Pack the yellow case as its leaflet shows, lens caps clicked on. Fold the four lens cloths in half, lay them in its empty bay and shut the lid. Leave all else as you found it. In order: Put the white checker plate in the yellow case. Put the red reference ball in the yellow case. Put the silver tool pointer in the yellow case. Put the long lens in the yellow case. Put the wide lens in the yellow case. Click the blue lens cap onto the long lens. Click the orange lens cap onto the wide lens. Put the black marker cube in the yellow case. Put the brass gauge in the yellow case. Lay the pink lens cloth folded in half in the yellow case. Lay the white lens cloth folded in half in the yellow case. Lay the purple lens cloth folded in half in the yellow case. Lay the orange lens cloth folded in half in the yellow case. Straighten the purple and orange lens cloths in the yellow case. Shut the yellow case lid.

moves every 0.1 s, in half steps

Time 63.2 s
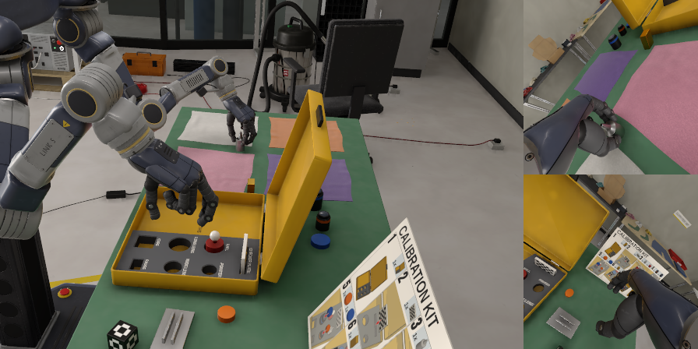C530 R471621422500600500600500495062t515508625i523585625m506585625r490540566l478539560e396628429 L490685621500600500416500555026t516472624i524433626m506429625r490460566l479461559e424651582

Lt500495498i499506498m500503499r500500499
Lt500490497i499508498m500506498r500500497l500500497
Lt501489497l501500497
Lt501488496i499508498m500505498r500500497
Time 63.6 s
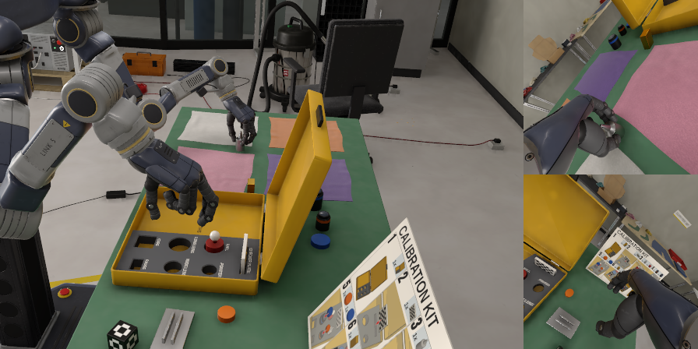C530 R471621422500600500600500495062t515508625i523585625m506585625r490540566l478539560e396628429 L490685621500600500416500555023t515471624i524435625m506431625r490460564l479461558e424651582

Lt501487496r500500497l501499498
Lm500506499l501500498
Lt502487497i498508498r500500497l500500498
Lm500506498l500500498
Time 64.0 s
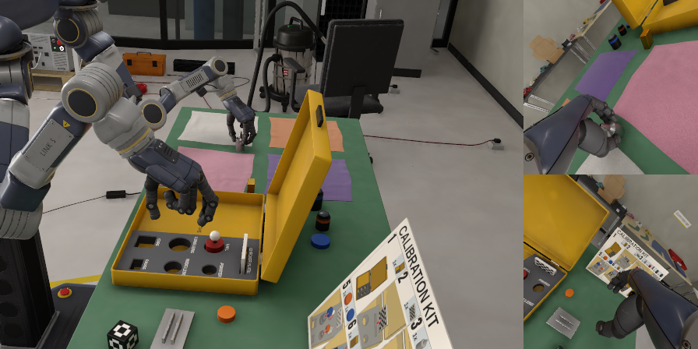C530 R471621422500600500600500495062t515508625i523585625m506585625r490540566l478539560e396628429 L490685621500600500416500555022t515470624i524435625m506431625r490460561l479461555e424651582

Lt502486496r500499497l500500498
L497498503l500499498
L497488503
L499474501i499509498r500499498l500499499
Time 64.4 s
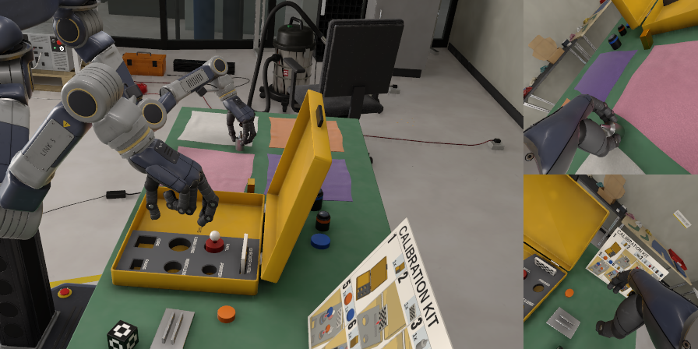C530 R471621422500600500600500495062t515508625i523585625m506585625r490540566l478539560e396628429 L490685621500600500416500555022t515470624i523435626m506431625r490459558l479460552e424651582

L500450500t502485496m500506498l500499499
L497430500i499509497r500499499
L494414492t502483495i499510497m500507498r499498499e531472493
L492410479t502482494m499508497e528470485
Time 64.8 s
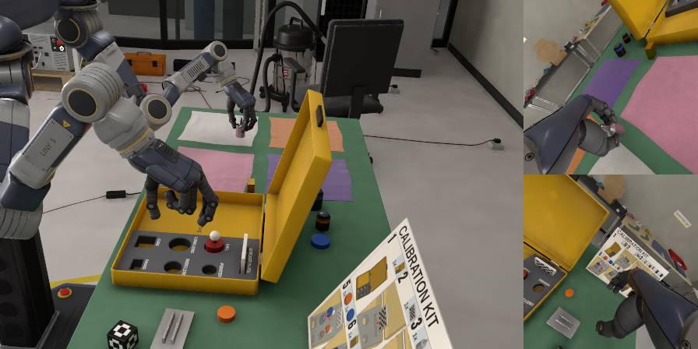C530 R471621422500600500600500495062t515508625i523585625m506585625r490540566l478539560e396628429 L489670621500600500416500555022t515470624i524436626m506431625r490458556l478459551e429647581

L487430449t502481494i498511497m499509497e506484470
L482456423e480502454
L479478409e463514446
L476492406e452518446
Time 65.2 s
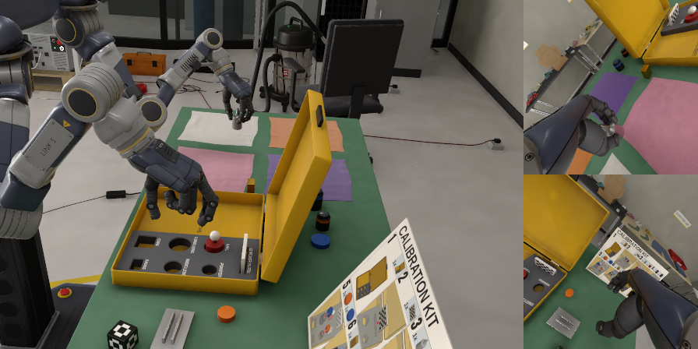C530 R471621422500600500600500495062t515508625i523585625m506585625r490540566l478539560e396628429 L487660608500600500416500555021t515469624i524436626m505431625r490457556l478459551e426647572

L475500405e443520449
L478500404e441518455
L478498404e441516461
L476498406e441514466
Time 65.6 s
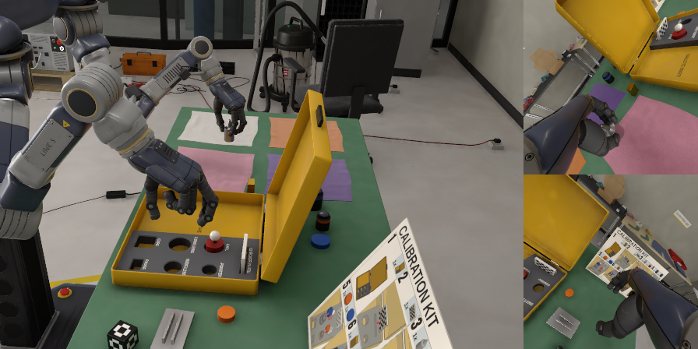C530 R471621422500600500600500495062t515508625i523585625m506585625r490540566l478539560e396628429 L481660584500600500416500555021t515469624i524437626m505431625r490457556l478459551e412651562

L476498406e443512470
L476498406e446510476
L479498406e448508479
L480498404e453504480
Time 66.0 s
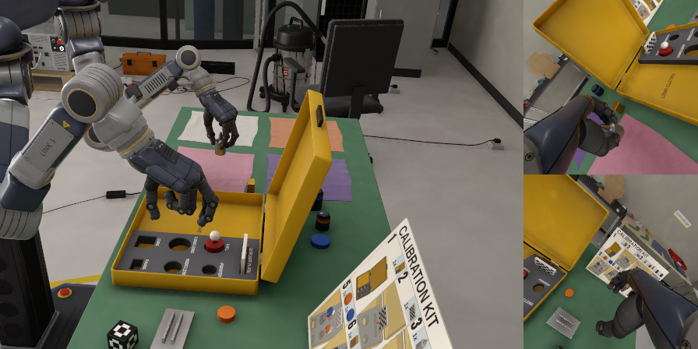C530 R471621422500600500600500495062t515508625i523585625m506585625r490540566l478539560e396628429 L476660562500600500416500554021t515469624i524437626m505431625r490457556l478459551e399653557

L483498404e460500481
L487498403e467496483
L493496403e475490479
L496496402e481486476
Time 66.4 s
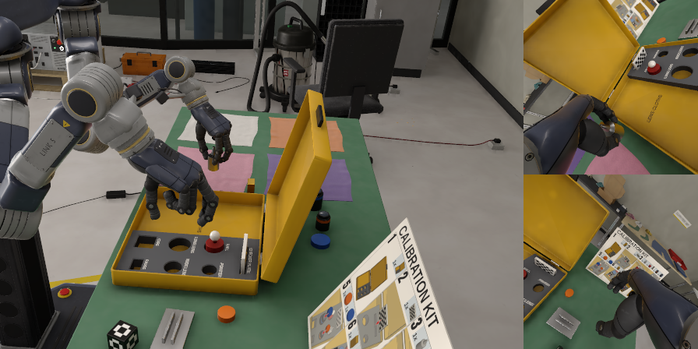C530 R471621422500600500600500495062t515508625i523585625m506585625r490540566l478539560e396628429 L474660543500600501416500555020t515469624i524437625m505431625r490457556l478459551e392653553

L497498404e487484473
L497498404e489482473
L499496402e495478473
L497496401e496476472
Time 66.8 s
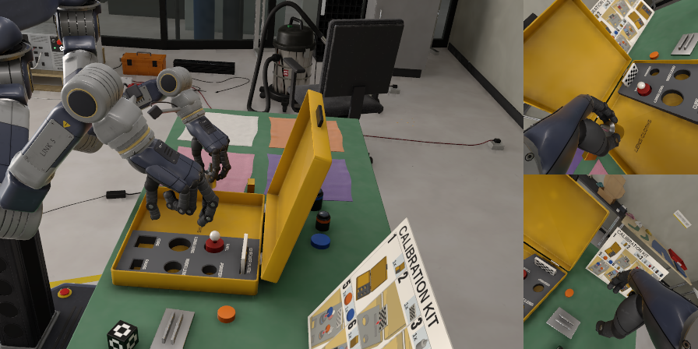C530 R471621422500600500600500495062t515508625i523585625m506585625r490540566l478539560e396628429 L474660521500600501416500555020t515469624i524437625m505431625r490457556l478459551e389649547

L497498404e499474472
L497496404e502470472
L497496404e508468471
L497498404e511466471
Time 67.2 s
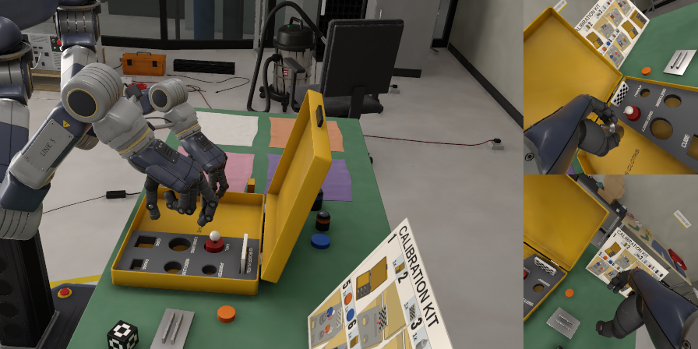C530 R471621422500600500600500495062t515508625i523585625m506585625r490540566l478539560e396628429 L473660496500600501416500555020t515469624i524437625m505431625r490457556l478459551e390642541

L500498404497500500500e516462471
L502502405e520458473
L505518411
L509536421
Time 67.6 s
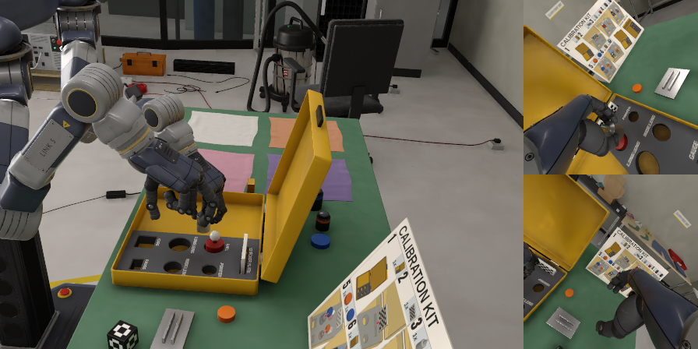C530 R471621421500600500600500495062t515508625i523585625m506585625r490540566l478539560e396628429 L474662474499600500416499555020t515469624i524437625m505431625r490457556l478459551e394634535

L514550444
L517556467
L514544483
L508526494
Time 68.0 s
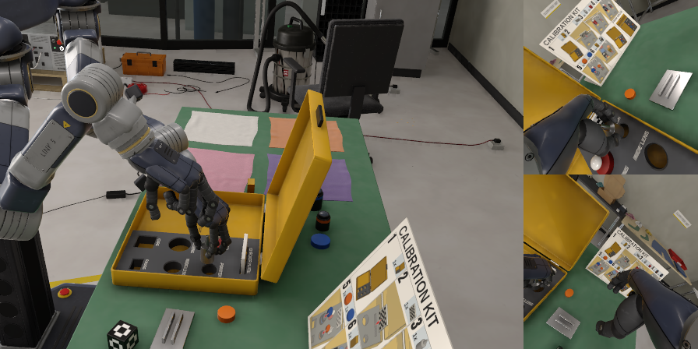C530 R471621422500600500600500495062t515508625i523585625m506585625r490540566l478539560e396628429 L477673465499600500416499555020t515469624i524437625m505431625r490457556l478459551e400630535

L503510500
hold
hold
L497498503
hold
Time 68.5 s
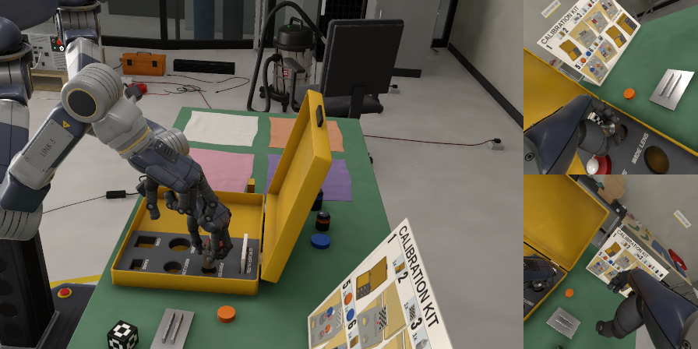C530 R471621422500600500600500495062t515508625i523585625m506585625r490540566l478539560e396628429 L478675464500600500416500555020t515469624i524437625m505431625r490457556l478459551e401630535

L500500503
L500502503
L499506501
L499512501
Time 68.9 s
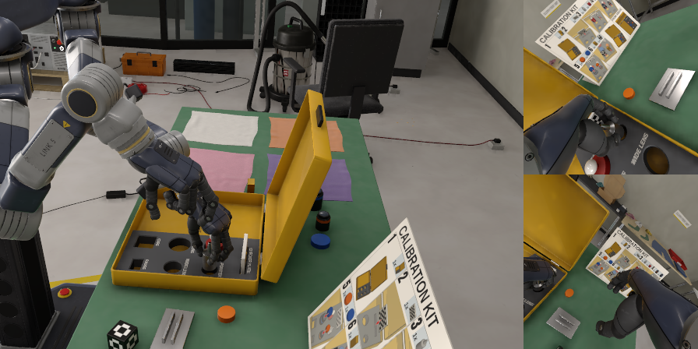C530 R471621422500600500600500495062t515508625i523585625m506585625r490540566l478539560e396628429 L478677464500600500416500555020t515469624i524437625m505431625r490457556l478459551e401630535

L499518501
L499520501
L499518504
L499512504
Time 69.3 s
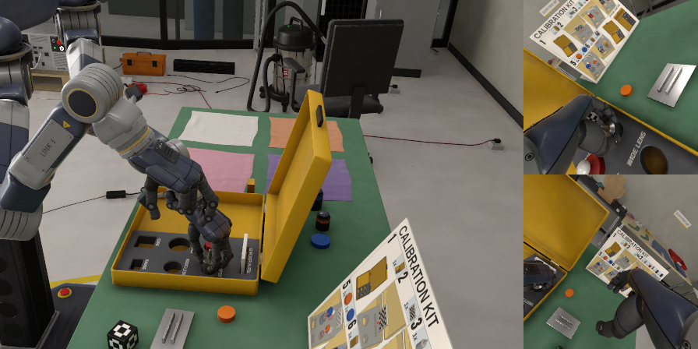C530 R471621421500600500600500495062t515508625i523585625m506585625r490540566l478539560e396628429 L478681464500600500416500555020t515469624i524437626m505431625r490457556l478459551e402631536

L497508503
L497504503
L497500503
hold
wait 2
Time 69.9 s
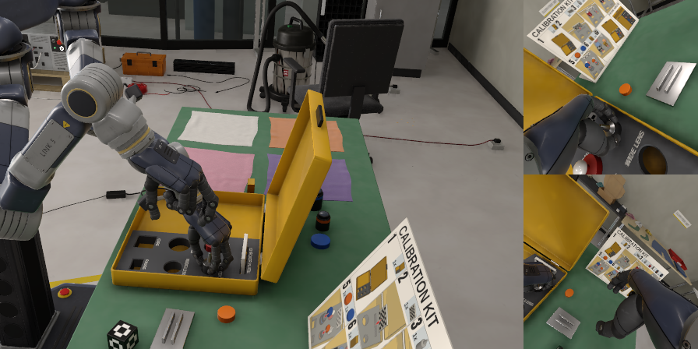C530 R471621421500600500600500495062t515508625i523585625m506585625r490540566l478539560e396628429 L478683464500600500416500555020t515469624i524437626m505431625r490457556l478459551e403632536

hold
L499496504
hold
hold
Lt501490498i499506499m501505499
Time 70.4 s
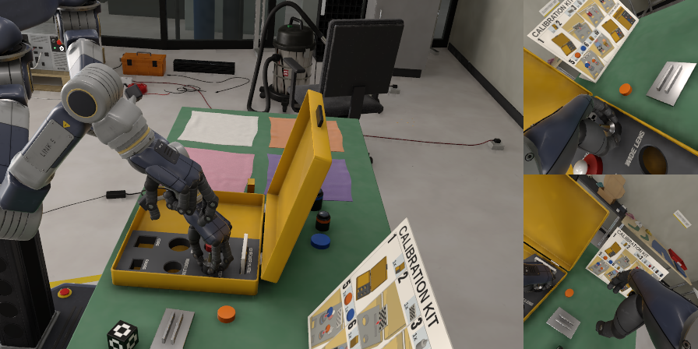C530 R471621421500600500600500495062t515508625i523585625m506585625r490540566l478539560e396628429 L478683464500600500416500555020t515469624i524437626m505431625r490457556l478459551e403632536

Lt499500500i500501500m500501500
Lt500502500i500499500m500499500
Lt500502499i500497499m499497499
Lt500503500i500496500m500496500
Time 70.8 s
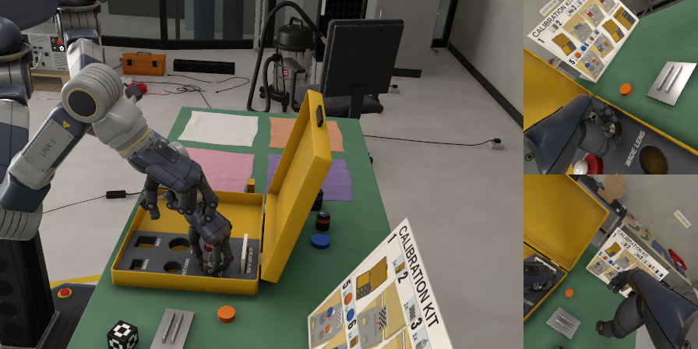C530 R471621422500600500600500495062t515508625i523585625m506585625r490540566l478539560e396628429 L478683464500600500416500555025t515472624i525435626m505429625r490457556l478459551e403632536

Lt500507500i500491500m500494500r500501502l500501502
Lt500507500i499492500m501497500r501503503l501503503
Lt500505500i499496500m501501500r500501505l501502505
Lr500501503
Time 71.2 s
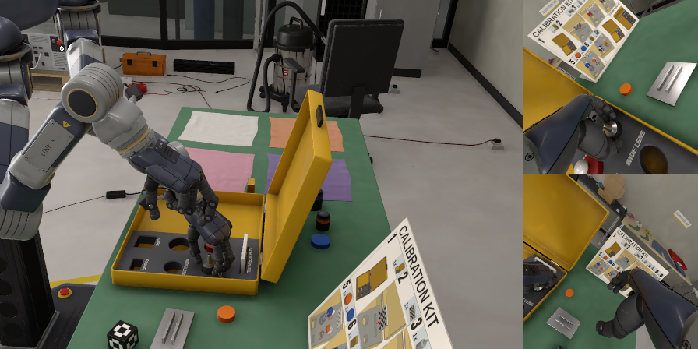C530 R471621422500600500600500495062t515508625i523585625m506585625r490540566l478539560e396628429 L478682464500600500416500555038t515478624i524426626m506424625r490459559l478461553e403632536

Lr500500502l500500503
Lm500501500r500500502
Lr500500502l500500502
Lr500500502
L497498503r500500502l501500502
Lr500500502
L497492503r500500502
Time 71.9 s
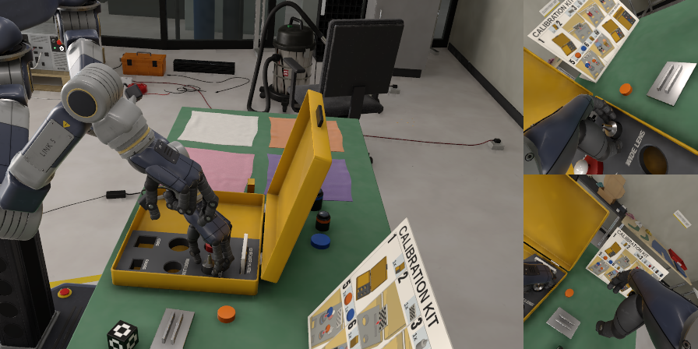C530 R471621422500600500600500495062t515508625i523585625m506585625r490540566l478539560e396628429 L478682464500600500416500555038t515479624i524427626m506427625r490459564l479461559e403632536

L497482503
L497464503t500502500i500499499m500498500r500501501
L497442503
L498426514501502499500t500504500i500496500m500496500e490482485
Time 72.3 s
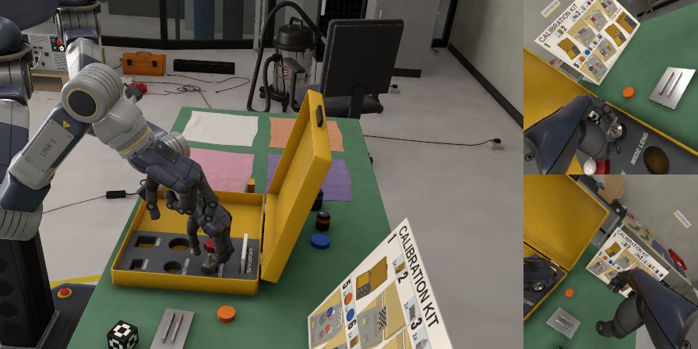C530 R471621422500600500600500495062t515508625i523585625m506585625r490540566l478539560e396628429 L478675464500600499416500555040t515481624i524426625m506425625r490460566l479461559e402630535

L498420534501504499500
L497424555500510500500t500505500i500495500m500495500
L498436572501514501500
L500448585501516501500t500505500i500495500m500495500
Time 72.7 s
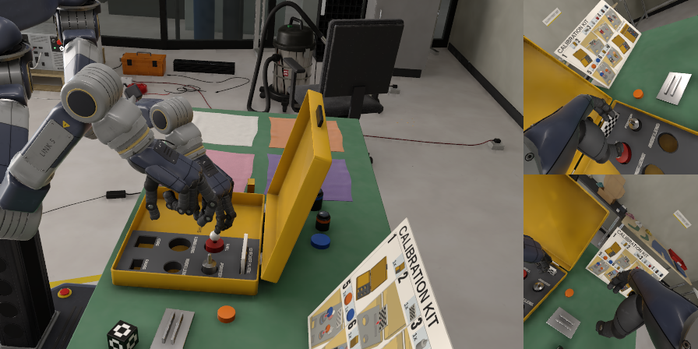C530 R470621422500600500600500495062t515508625i523585625m506585625r490540566l478539560e396628429 L478659475500600500420500560050t515486624i524421625m506420625r490460566l479461559e397631534

L503456590501518501500
L507466595503518500500t500503500i500497500m500497500
L513474597500518500500t500502500e514510511
L517484599500518500500t500502500i500498500m500498500e522506512
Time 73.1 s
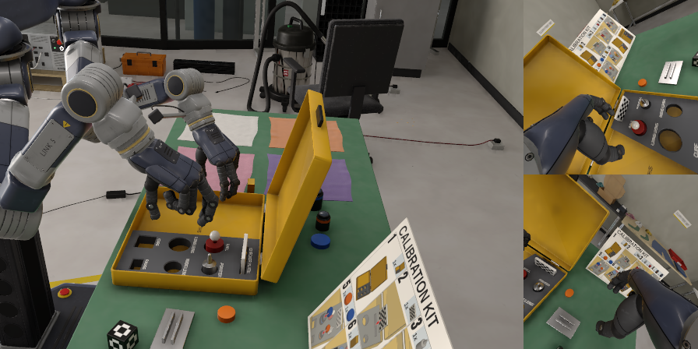C530 R471621422500600500600500495062t515508625i523585625m506585625r490540566l478539560e396628429 L480651495501600500429501570058t515489624i524417625m506417625r490460566l479461559e398635537

L520490598501516501500m500499500
L523496601501516501500t500502500i500498500m500499500
L521498600501516501500i500499500m500499500
L523496598500516500500t500502500i500499500m500498500
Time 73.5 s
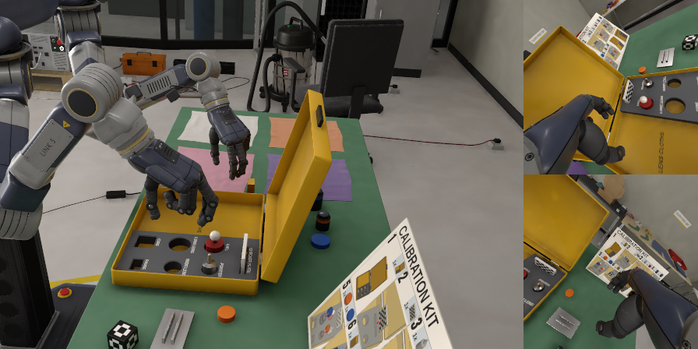C530 R471621422500600500600500495062t515508625i523585625m506585625r490540566l478539560e396628429 L484650514501600500437500578061t515491624i524415625m506415625r490460566l479461559e406637542

L523494598500516500500i500499500e546494521
L520494598500516500500t500502500i500498500m500498500e550490523
L521496597501516501500m500499500e553490528
L523496598501516501500t500502500m500499500e558488535
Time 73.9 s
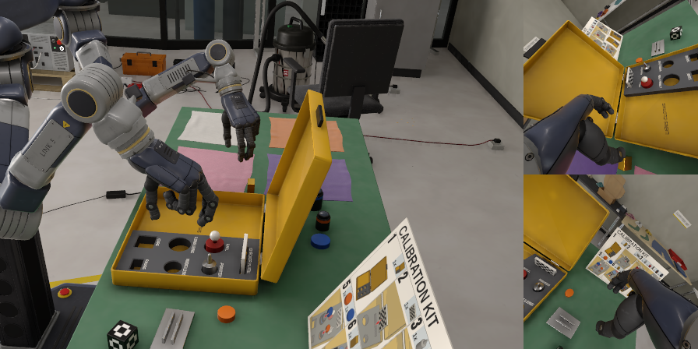C530 R471621422500600500600500495062t515508625i523585625m506585625r490540566l478539560e396628429 L490649538501600500448500586065t515493624i524413625m506413625r490460566l479461559e416636547

L521494597500516500500i500499500m500499500e556488539
L520496593500516500500i500499500m500498500e552488541
L518496583500514500500i500499500m500499500
L512496563500510500500
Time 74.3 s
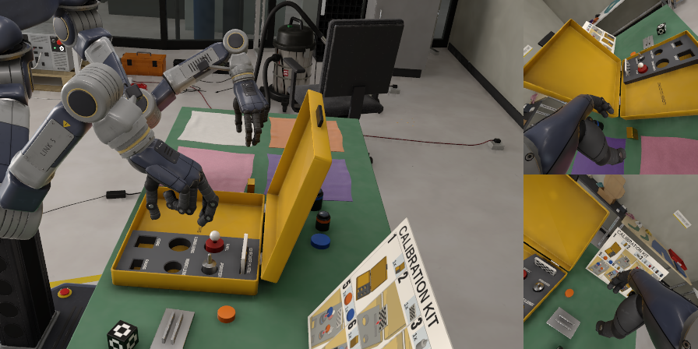C530 R471621422500600500600500495062t515508625i523585625m506585625r490540566l478539560e396628429 L495648557501600500459500591067t515494624i524412625m506412625r490460566l479461559e428633556

L507498542500506500500
L503498523
hold
L497498503
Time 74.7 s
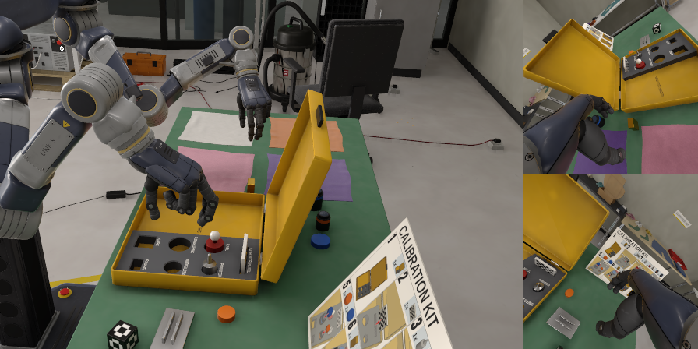C530 R471621422500600500600500495062t515508625i523585625m506585625r490540566l478539560e396628429 L497648563500600500462500592067t515494624i524412625m506412625r490460566l479461559e431633560

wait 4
L499500501
hold
L499500501
hold
hold
hold
